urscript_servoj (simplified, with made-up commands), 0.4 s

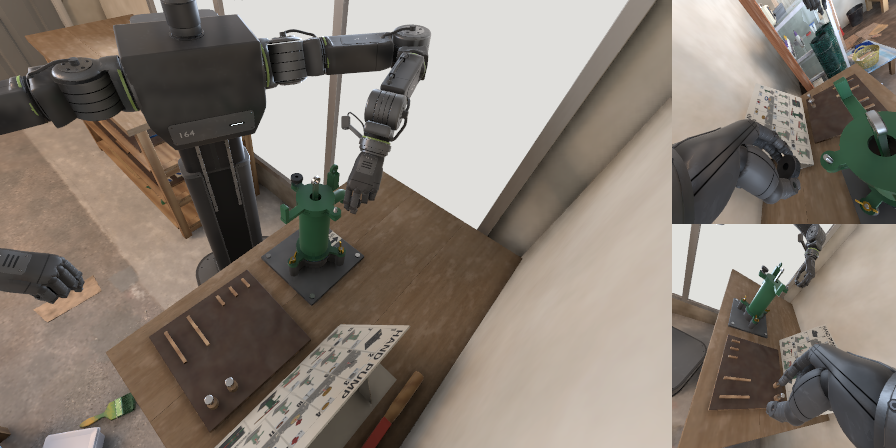R joints 88 85 -83 109 121 -72 -55, 417 -326 329, 0 0 -100, 26 97 0, 13, tips 13 21 105, 13 58 105, 5 36 62, -9 34 56, -18 32 50. L joints 113 77 -111 128 93 -52 3, 431 218 324, 0 1 -100, -67 74 1, 23, tips 12 -22 104, 20 -57 105, 5 -57 105, -8 -35 47, -19 -35 43. Torso joints 799. Base. Camera 832 -76 839, -54 34 -77, 46 89 7
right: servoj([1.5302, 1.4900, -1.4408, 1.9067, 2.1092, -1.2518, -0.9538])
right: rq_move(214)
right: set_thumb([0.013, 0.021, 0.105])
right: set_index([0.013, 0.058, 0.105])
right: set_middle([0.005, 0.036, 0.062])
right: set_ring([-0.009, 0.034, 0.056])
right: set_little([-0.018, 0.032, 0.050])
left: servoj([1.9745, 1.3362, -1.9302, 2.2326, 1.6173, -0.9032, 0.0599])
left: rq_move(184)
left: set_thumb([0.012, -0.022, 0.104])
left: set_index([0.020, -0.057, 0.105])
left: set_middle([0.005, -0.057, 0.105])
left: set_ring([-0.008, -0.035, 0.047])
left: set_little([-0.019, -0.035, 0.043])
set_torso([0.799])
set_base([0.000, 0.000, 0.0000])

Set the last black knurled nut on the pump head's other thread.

right: rq_move(215)
right: set_index([0.012, 0.057, 0.105])
right: set_little([-0.017, 0.032, 0.050])
left: servoj([1.9239, 1.3404, -1.9385, 2.3304, 1.5845, -0.8593, 0.0491])
left: rq_move(231)
left: set_thumb([0.013, -0.036, 0.100])
left: set_index([0.019, -0.049, 0.103])
left: set_middle([0.005, -0.049, 0.102])
left: set_little([-0.018, -0.035, 0.042])
set_base([0.000, 0.000, -0.0006])
